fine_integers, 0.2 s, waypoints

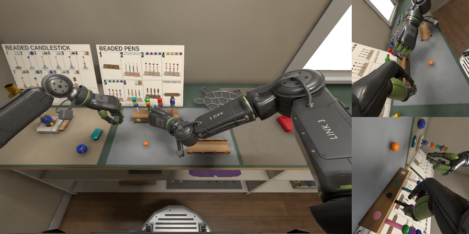R 517 71 88, 91 0 -41, 0 100 0, 11, tips 14 28 125, 15 65 125, 6 43 74, -10 40 66, -21 39 59. L 452 240 109, 0 0 -100, -33 94 0, 1, tips 15 -36 124, 17 -58 126, 7 -45 63, -10 -42 56, -22 -41 51. Base. Head 0 50. Camera 100 2 561, 64 0 -77, 0 -100 0
51710,7119,8850,34,19956,-43,1079,1445,2848,12476,1493,6549,12538,623,4307,7422,-969,3972,6565,-2123,3917,5930,45181,24034,10911,-5312,30926,61,71,1514,-3593,12439,1656,-5827,12575,681,-4501,6324,-1034,-4226,5612,-2189,-4132,5091,0,0,0,14,8737

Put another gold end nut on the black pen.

51673,7137,8874,29,19952,-37,1053,1461,2855,12478,1469,6522,12533,613,4317,7444,-963,3966,6521,-2106,3920,5861,47502,20122,12778,-5988,30816,52,12,1601,-4592,12178,1687,-4962,12319,681,-4501,6311,-1058,-4248,5592,-2150,-4133,5079,5,11,0,23,8737
